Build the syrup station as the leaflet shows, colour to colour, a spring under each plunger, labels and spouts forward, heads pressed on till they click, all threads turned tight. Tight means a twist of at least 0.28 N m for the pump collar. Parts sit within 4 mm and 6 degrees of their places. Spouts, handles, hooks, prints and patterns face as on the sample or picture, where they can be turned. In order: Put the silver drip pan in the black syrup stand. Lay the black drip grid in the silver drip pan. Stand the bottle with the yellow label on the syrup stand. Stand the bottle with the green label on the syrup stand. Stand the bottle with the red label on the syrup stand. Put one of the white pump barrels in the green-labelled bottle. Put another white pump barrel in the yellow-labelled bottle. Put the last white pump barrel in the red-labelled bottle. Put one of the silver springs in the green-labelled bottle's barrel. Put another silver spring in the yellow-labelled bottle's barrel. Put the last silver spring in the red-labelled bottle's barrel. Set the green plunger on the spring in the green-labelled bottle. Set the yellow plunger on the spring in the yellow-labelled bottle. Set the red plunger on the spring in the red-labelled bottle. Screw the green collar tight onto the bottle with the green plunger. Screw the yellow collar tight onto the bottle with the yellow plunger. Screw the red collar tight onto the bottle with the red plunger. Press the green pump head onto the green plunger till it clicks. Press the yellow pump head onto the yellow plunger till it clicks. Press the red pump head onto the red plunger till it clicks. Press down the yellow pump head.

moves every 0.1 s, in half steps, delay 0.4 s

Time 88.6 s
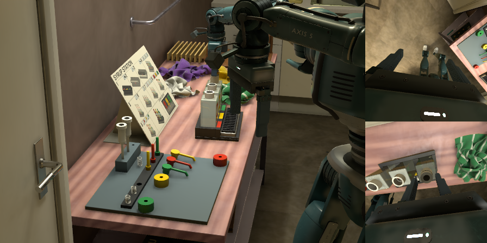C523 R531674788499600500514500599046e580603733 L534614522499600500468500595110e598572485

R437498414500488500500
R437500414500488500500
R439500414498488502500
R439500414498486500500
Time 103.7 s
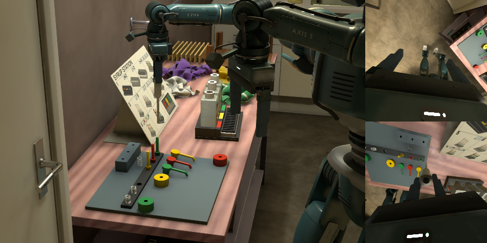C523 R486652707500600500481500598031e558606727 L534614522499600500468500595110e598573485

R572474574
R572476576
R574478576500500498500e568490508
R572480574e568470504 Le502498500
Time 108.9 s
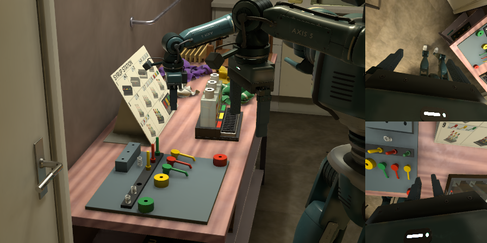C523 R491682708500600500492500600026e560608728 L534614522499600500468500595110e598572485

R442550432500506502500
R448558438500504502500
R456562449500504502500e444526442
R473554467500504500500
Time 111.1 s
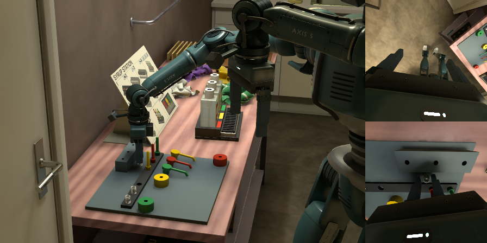C523 R468712681500600500499500600026e530623703 L534614522499600500468500595110e598572485

hold
R500500500500500500496
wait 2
R500482500500500500490
R500466504
R505456526500502500500
R511454550
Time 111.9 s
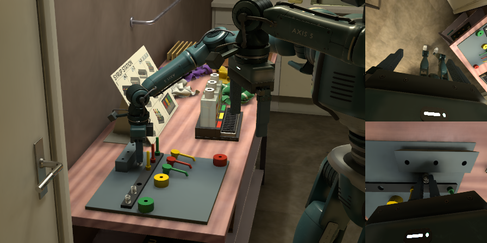C523 R467712681500600500499500600014e530623703 L534614522499600500468500595110e598572485

R518454575500504500500
R521456587
R527460595500504500500
R529464595500504500500
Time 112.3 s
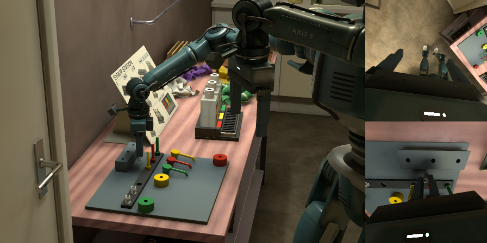C523 R468705685500600500500500600014e533618708 L534614522499600500468500595110e598572485

R531466593500504500500
R533466591500504500500
R537466591500504500500
R541466591500504498500
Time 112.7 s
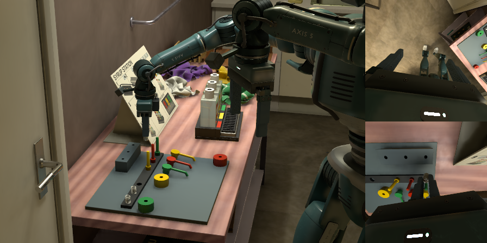C523 R474696704500600500503500600014e543614718 L534614522499600500468500595110e598572485

R543466589500504498500
R545468589500504500500
R547470587500504500500
R551470586500504500500
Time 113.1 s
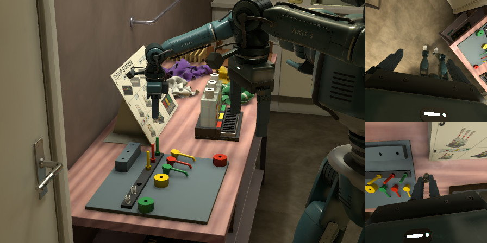C523 R481688724500600500505500600014e554610725 L534614522499600500468500595110e598572485

R553470586500504500500
R556470584
R558470580502504500500
R562470580502504500500e538496509 Le498500500
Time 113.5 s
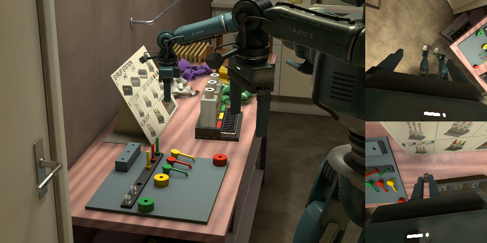C523 R492681743500600499508501600014e564607729 L534614522499600500468500595110e598572485

R564472578500504498500e534500507
R566476574500504500500
R568478574500504500500
R572478574500504500500
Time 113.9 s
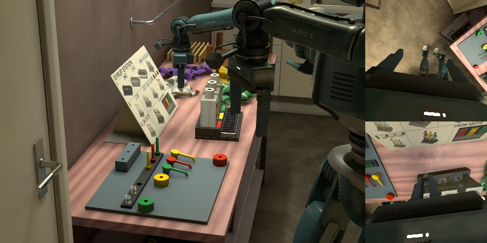C523 R504675761500600500511500599014e572605732 L534614522499600500468500595110e598572485

R572482568500504498500
R568490562500504498500
R551502546
R531510529502502500500
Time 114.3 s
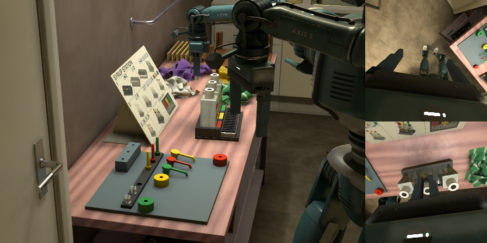C523 R519670777500600499514501599014e579604733 L534614522499600500468500595110e598573485

R514508512
hold
hold
hold
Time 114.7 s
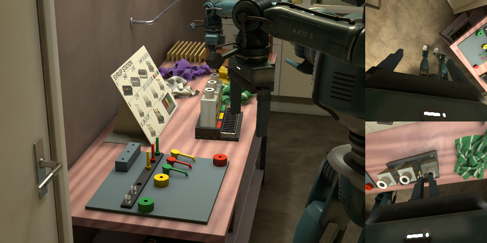C523 R532669789500600499516501599014e580604733 L534614522499600500468500595110e598573485

R498506500
R500512500
R500512500
R500510500
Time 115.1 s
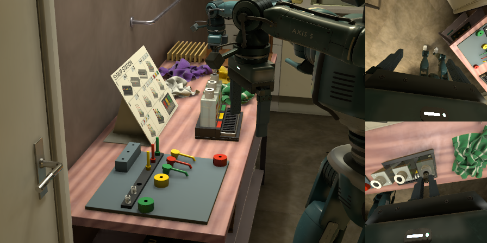C523 R533669790500600500517500599014e580604733 L534614522499600500468500595110e598573485

R500510500
R500508500
R500506500
hold
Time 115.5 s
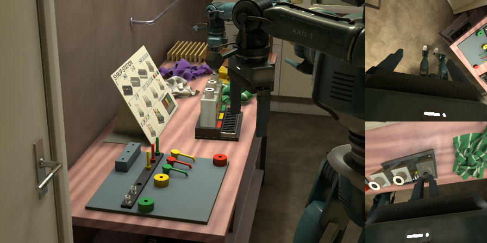C523 R533672790500600499517500599014e580605733 L534614522499600500468500595110e598573485

hold
hold
R500506500
R500514500e498512500 Le500500500
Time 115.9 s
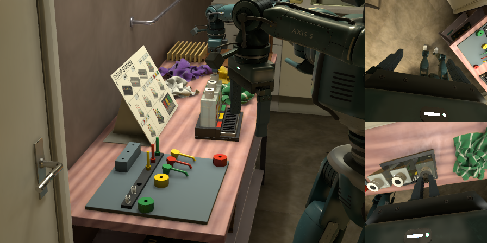C523 R533673790500600500517500599014e580605733 L534614522499600500468500595110e598573485

R500518500
R500514500
R500508500
hold
hold
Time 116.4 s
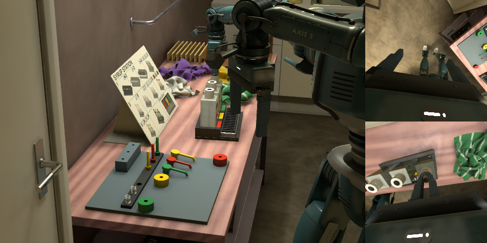C523 R533676790500600499517501599014e579607733 L534614522499600500468500595110e598573485

hold
R500500500500500500512
hold
hold
hold
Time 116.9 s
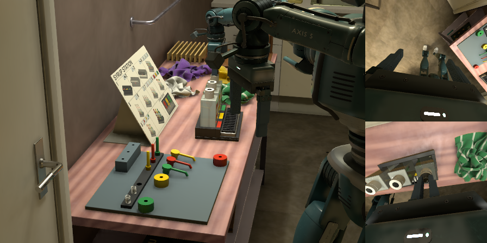C523 R533677790500600499517501599014e579607733 L534614522499600500468500595110e598573485

hold
hold
R500482500
R496466494
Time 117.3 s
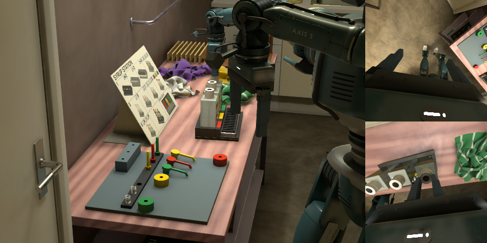C523 R533677790500600499517501599026e579607733 L534614522499600500468500595110e598573485

R487470468
R476484439
R464496417
R459504405
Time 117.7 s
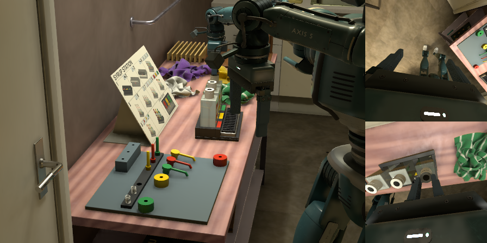C523 R532673789500600499517500599026e580606733 L534614522499600500468500595110e598573485

R457508401
R459510401498500500500e506502500
R457512399
R459514401
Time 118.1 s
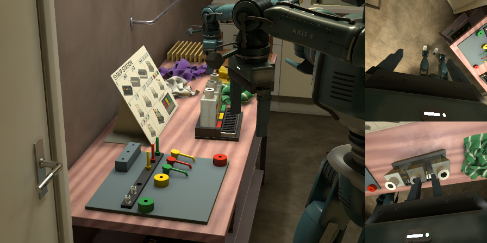C523 R525671773500600500517500599026e587602734 L534614522499600500468500595110e598573485

R459516401
R459514403
R459514403
R459516403
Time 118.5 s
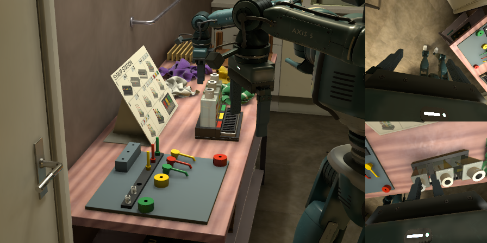C523 R516674751500600500517500599026e587602734 L534614522499600500468500595110e598572485

R457516401
R459516403
R459518401
R459518401
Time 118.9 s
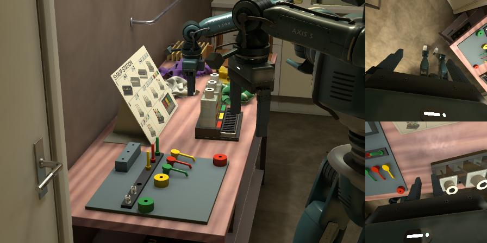C523 R507677730500600500517500599026e579603733 L534614522499600500468500595110e598572485

R459518403
R459518403
R459518403
R459518403
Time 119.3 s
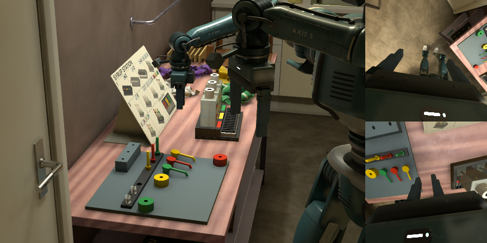C523 R498680708501600500517500599026e566606730 L534614522499600500468500595110e598572485

R459520403e427514458
R459522401e427514450
R459520403500500502500
R461526405
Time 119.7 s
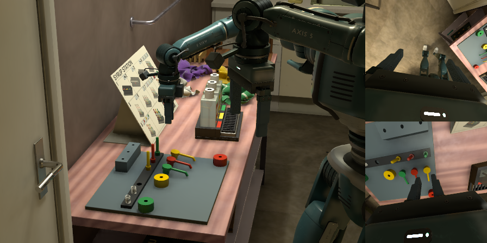C523 R489684687501600500517500599026e551611723 L534614522499600500468500595110e598572485

R459526405
R461528405
R461530405
R461534407
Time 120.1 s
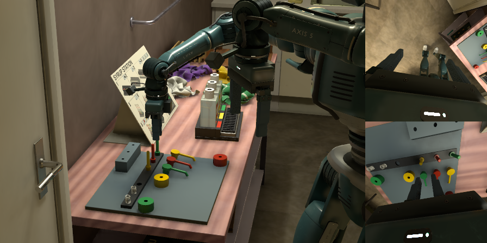C523 R480689666500600500517500599026e536615711 L534614522499600500468500595110e598572485

R463540413
R468546423
R479544449
R489536474
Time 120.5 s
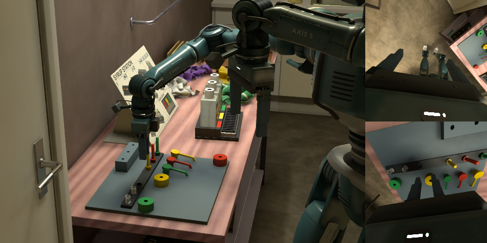C523 R471696645500600500517500599026e524621694 L534614522499600500468500595110e598572485

R496520492
hold
hold
R500512498
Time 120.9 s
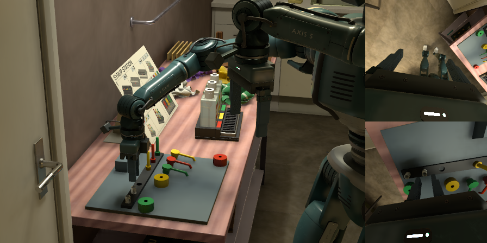C523 R466705633500600500517500599026e519626680 L534614522499600500468500595110e598572485

R502524498
R502530500
R500526502
R500516500
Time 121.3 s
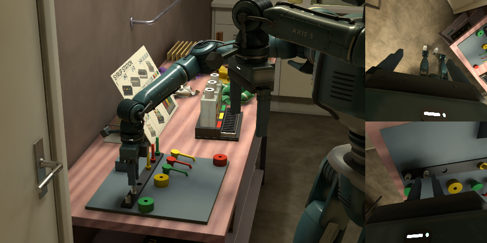C523 R466707633500600500517500599026e519627680 L534614522499600500468500595110e598572485

hold
hold
R500500500500500500486
hold
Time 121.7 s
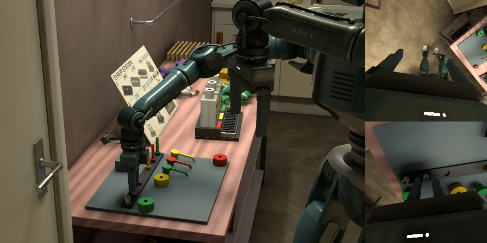C523 R466712633500600500517500599026e519630678 L534614522499600500468500595110e598572485

hold
hold
hold
R500500500500500500497
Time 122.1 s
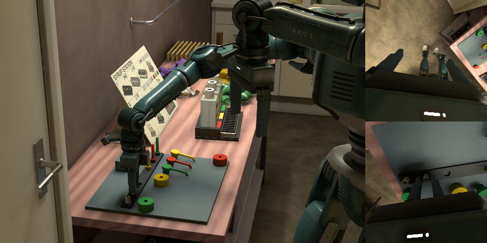C523 R466712633500600500517500599015e519630678 L534614522499600500468500595110e598572485

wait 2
R500480500500500500493
R502462506500500500493
R513452530500500500493
R526452559e518464571
R534454579e531464585
R541456589e541464589
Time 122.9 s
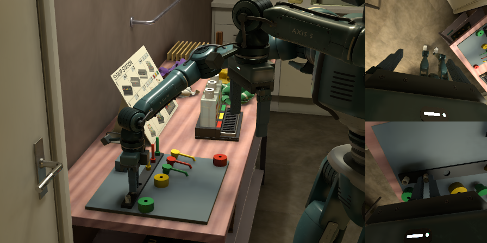C523 R466709633500600500517500599014e519628680 L534614522499600500468500595110e598572485

R543458595
R545462595
R543464595
R543464597
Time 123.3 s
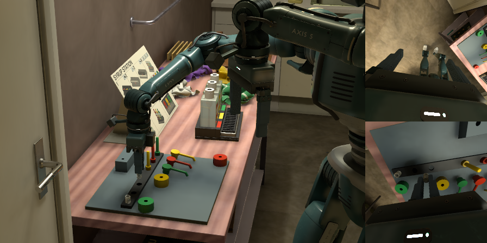C523 R472699647500600500517500599014e526620698 L534613522499600500468500595110e598573485

R543466595
R543466595
R543466597
R543466597
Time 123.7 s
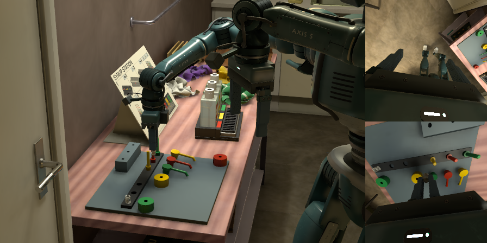C523 R482691667500600500517500599014e539614715 L534614522499600500468500595110e598573485

R545468597
R545468595
R543470595
R543470597
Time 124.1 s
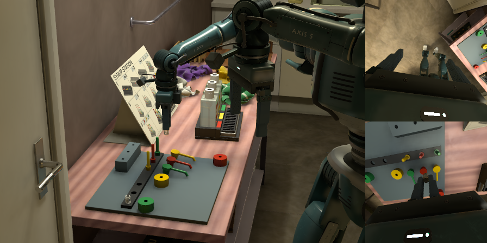C523 R492683688500600500517500599014e556609726 L534614522499600500468500595110e598573485

R545470601
R545470599
R545472597e562496508
R543474597e556496504
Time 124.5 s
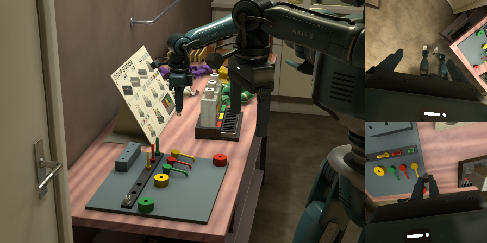C523 R502677709500600500517500599014e573605732 L534614522499600500468500595110e598573485

R543476599e548494501
R545478599
R545480599
R545484601
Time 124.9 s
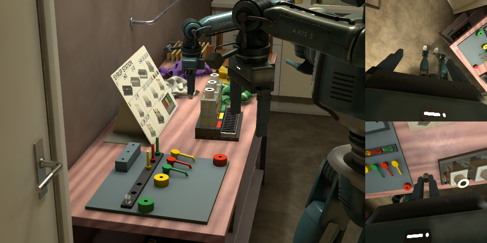C523 R512670731500600499517501599014e586603734 L534613522499600500468500595110e598573485

R543496593
R540506583e506504500
R528518561e502510500
R515524532
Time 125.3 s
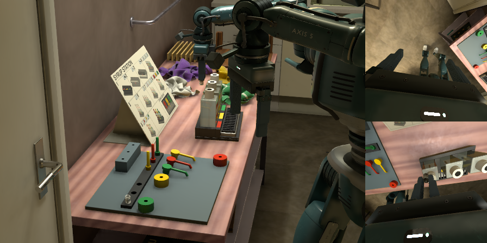C523 R522666753500600499517501599014e593601734 L534614522499600500468500595110e598573485

R504518512
hold
R500500500
hold
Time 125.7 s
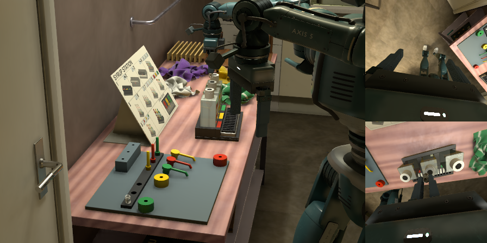C523 R529668768500600499517501599014e594603734 L534614522499600500468500595110e598573485

hold
R500506498
R500512498
R500512500
R500510500
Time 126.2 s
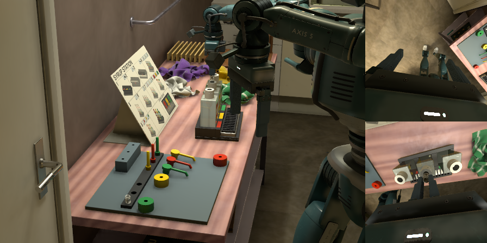C523 R529669769500600499517501599014e594603734 L534614522499600500468500595110e598573485

R500508500
R500508500
hold
hold
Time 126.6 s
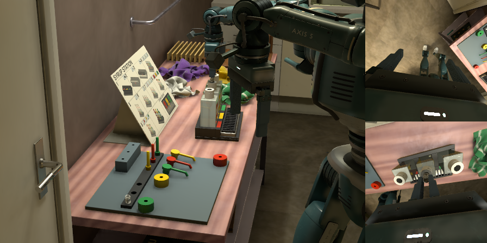C523 R529671769500600499517501599014e593603734 L534614522499600500468500595110e598573485

hold
R500508500
R500516500
R498518500
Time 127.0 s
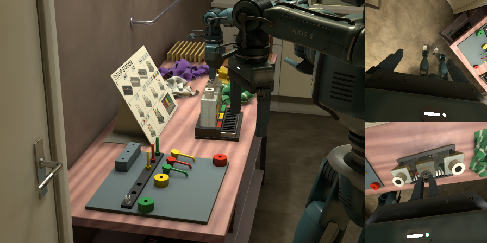C523 R529673769500600499517501599014e593603734 L534614522499600500468500595110e598573485

R500514500
R500508500
hold
hold
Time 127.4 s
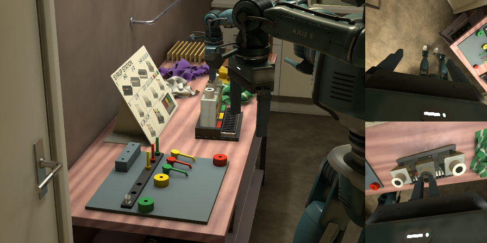C523 R529675769500600499517501599014e593603734 L534614522499600500468500595110e598573485

hold
R500500500500500500511
hold
hold
hold
